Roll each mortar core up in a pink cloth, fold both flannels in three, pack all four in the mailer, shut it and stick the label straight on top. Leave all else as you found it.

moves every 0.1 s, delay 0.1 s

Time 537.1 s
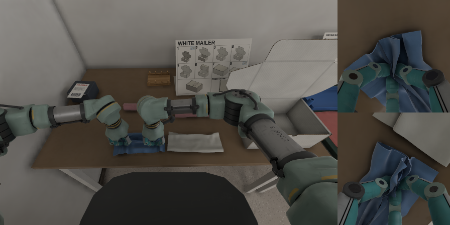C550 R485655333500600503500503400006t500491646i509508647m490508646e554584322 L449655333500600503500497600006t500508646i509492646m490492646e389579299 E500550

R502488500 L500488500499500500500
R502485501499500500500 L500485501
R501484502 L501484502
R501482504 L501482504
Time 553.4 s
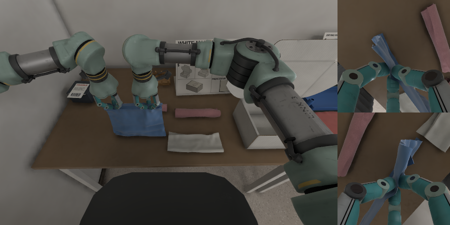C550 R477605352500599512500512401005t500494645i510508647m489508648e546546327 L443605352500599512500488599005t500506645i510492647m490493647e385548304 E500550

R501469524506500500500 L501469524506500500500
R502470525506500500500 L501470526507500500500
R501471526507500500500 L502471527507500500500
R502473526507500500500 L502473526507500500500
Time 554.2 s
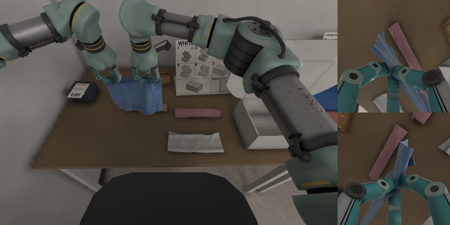C550 R477587370500597525500525403005t500494645i510508647m489508648e542536326 L443587369500597526500474597004t500505645i510492647m490493647e390538307 E500550

hold
hold
hold
hold
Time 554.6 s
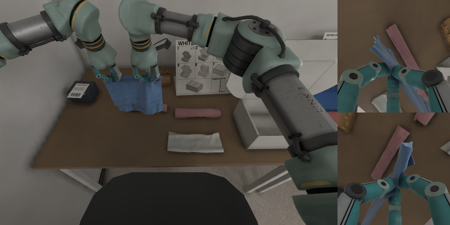C550 R477587370500597526500526403005t500494645i510508647m489508648e541536326 L443587370500596526500474596004t500505645i510492647m490493647e391538308 E500550

hold
hold
hold
hold
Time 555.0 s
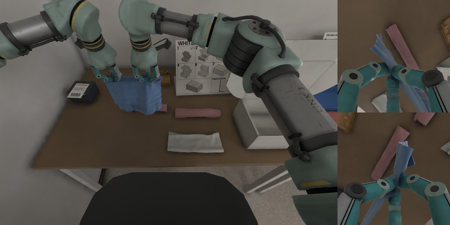C550 R477587370500597526500526403005t500494645i510508647m489508648e541536326 L443587370500596526500474596004t500505645i510492647m490493647e391538308 E500550

hold
hold
hold
hold
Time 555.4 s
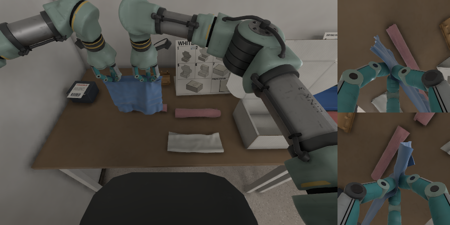C550 R477587370500597526500526403005t500494645i510508647m489508648e541536326 L443587370500596526500474596004t500505645i510492647m490493647e391538308 E500550

hold
hold
hold
hold
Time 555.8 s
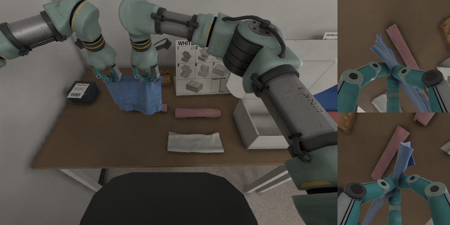C550 R477587370500597526500526403005t500494645i510508647m489508648e541536326 L443587370500596526500474596004t500505645i510492647m490493647e391538308 E500550

hold
hold
hold
hold
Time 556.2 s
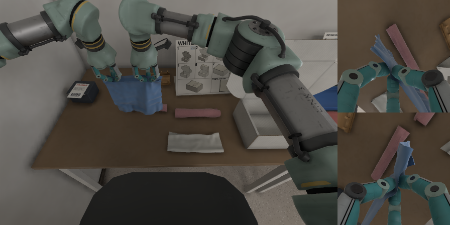C550 R477587370500597526500526403005t500494645i510508647m489508648e541536326 L443587370500596526500474596004t500505645i510492647m490493647e391538308 E500550

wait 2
R502501502 L501501502
R502505506 L501505506
R501512511 L501511512
R500517514 L500516515
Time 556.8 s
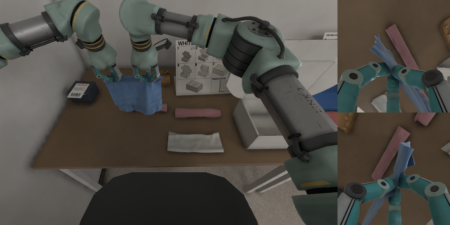C550 R477588371500597526500526403005t500494645i510508647m489508648e541537326 L443588371500596526500474596005t500505645i510492647m490493647e391538308 E500550

R500521515 L500520515
R500522512 L500523512
R501522504500500500500 L500522505500500500500
R502521496 L501522496
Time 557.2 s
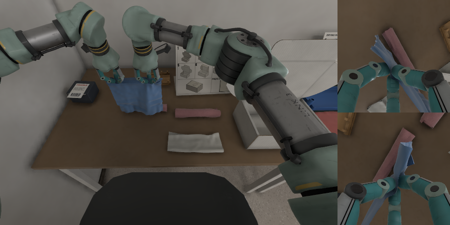C550 R477595377500597526500526403005t500494645i510508647m489508648e538543326 L442595376500597526500474597004t500505645i510492647m490493647e394542310 E500550

R502518487499500500500 L501518488499500500500
R502515482498500501500 L501515482498500501500
R501513478497500501500 L501512478497500500500
R501512477497500500500 L501512477497500500500
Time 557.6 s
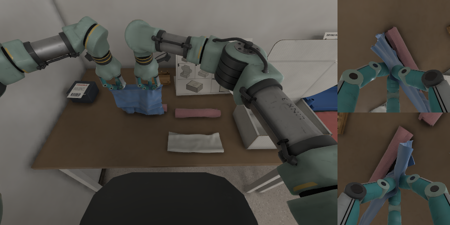C550 R477602374500597525500525403005t500494645i510508647m489508648e540547326 L442602374500597525500475597005t500505645i510492647m490493647e392547310 E500550

R501512477497500500500 L501512477497500500500
R501513477497500500500 L500512477497500500500
R501514477497500500500 L500514477497500500500
R501514477496500500500 L501515477496500500500
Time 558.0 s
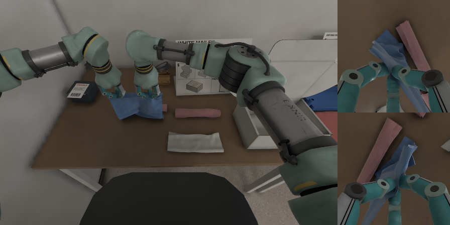C550 R477607367500598521500521402005t500494645i510508647m489508648e542549327 L442607366500598521500479598004t500505645i510492647m490493647e389549307 E500550

R501515477496500500500 L501515477
R501515477496500500500 L501515477496500500500
R501515476497500500500 L501515476496500500500
R501515476496500500500 L501515476496500500500
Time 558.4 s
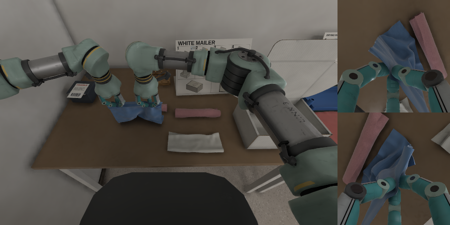C550 R477613359500599517500517401005t500494645i510508647m489508648e544552327 L442613358500598517500483598004t500505645i510492647m490493647e387552305 E500550

R501515476496500500500 L500515476497500501500
R501515476496500500500 L500516477497500501500
R501516477497500500500 L501515477496500500500
R501516477496500500500 L501516477496500500500
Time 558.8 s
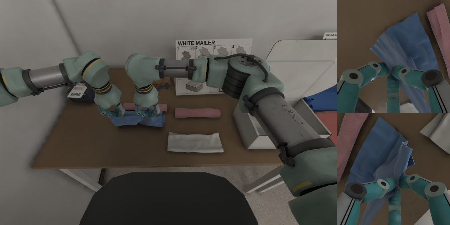C550 R477619351500599512500512401005t500494645i510508647m489508648e545555327 L442619350500599513500487599004t500505645i510492647m490493647e385555303 E500550

R501516478496500500500 L501516477496500500500
R501516478496500500500 L501516478496500500500
R502517478496500500500 L501516478496500500500
R501517477496500500500 L501517478496500500500
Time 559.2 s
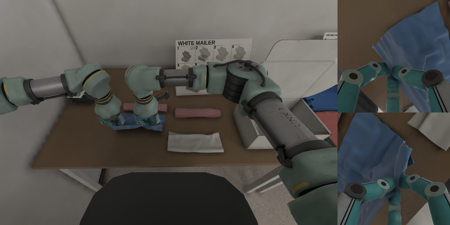C550 R477625343500600508501508400005t500494645i510508647m489508648e546559327 L443625343500600508500492600004t500505645i510492647m490493647e383559302 E500550

R501516478496500501500 L501517478496500500500
R501517478496500500500 L500517478496500500500
R502517478496500500500 L500516478497500500500
R501516477497500500500 L501516478497500500500
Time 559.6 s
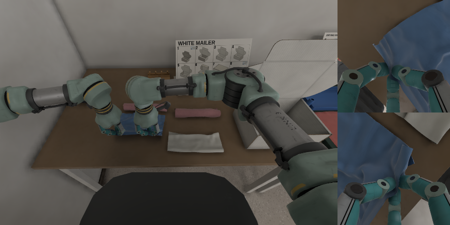C550 R477631335500600503500503400005t500494645i510508647m489508648e547564326 L443631335500600503500497600004t500505645i510492647m490493647e382563300 E500550

R501514478497500500500 L501514478497500500500
R501513479497500500500 L501513479497500500500
R501512480497500500500 L501511480497500500500
R501511480497500500500 L501511480497500500500
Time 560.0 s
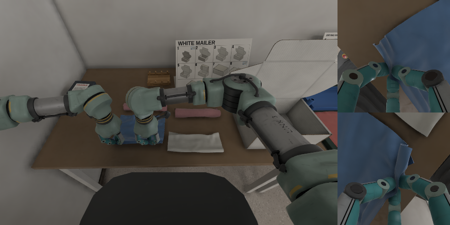C550 R477637328500600499500499400005t500494645i510508647m489508648e547568326 L443637328500600500500500600004t500505645i510492647m490493647e380566298 E500550

R501510480497500501500 L501511480497500500500
R501510481 L500511480497500500500
R501511482498500500500 L500510482
R501510485 L501510485
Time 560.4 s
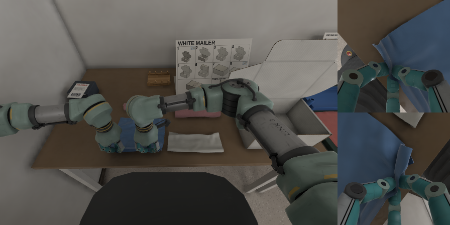C550 R477642321500600496500496400005t500494645i510508647m489508648e547571325 L443642321500600496500504600004t500505645i510492647m490493647e380569296 E500550

R501509488 L501509488
R501508491 L501508491
R501507495501500500500 L501507495501500501500
R501507499503500501500 L501507499502500501500
